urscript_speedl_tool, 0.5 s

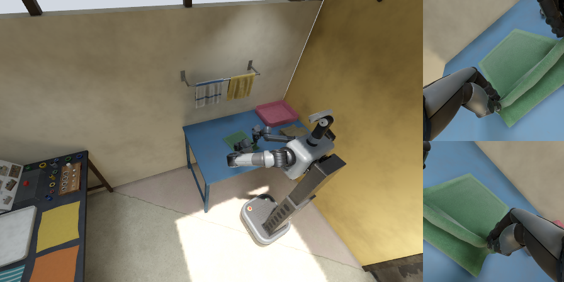R 504 1390 1231, 8 99 -10, -56 13 82, 0, tips 15 39 124, 24 49 125, 6 50 126, -13 47 121. L 327 1398 1106, 6 99 -11, 44 -12 -89, 2, tips 16 -31 124, 24 -49 124, 6 -51 125, -13 -48 121. Base. Camera 1469, 3 75 66, 100 -5 0

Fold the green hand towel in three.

speedl(in_tool([-0.004, 0.060, 0.068, 0.09, 0.01, 0.00]), a=5) # right
rq_move(255) # right
set_thumb([0.000, 0.000, 0.000]) # right
set_index([0.000, 0.000, 0.000]) # right
set_middle([0.000, 0.000, 0.000]) # right
set_ring([0.000, 0.000, 0.000]) # right
speedl(in_tool([-0.004, -0.048, 0.055, -0.09, 0.01, 0.00]), a=5) # left
rq_move(255) # left
set_thumb([0.000, 0.000, 0.000]) # left
set_index([0.000, 0.000, 0.000]) # left
set_middle([0.000, 0.000, 0.000]) # left
set_ring([0.000, 0.000, 0.000]) # left
set_base([0.000, 0.000, 0.000])
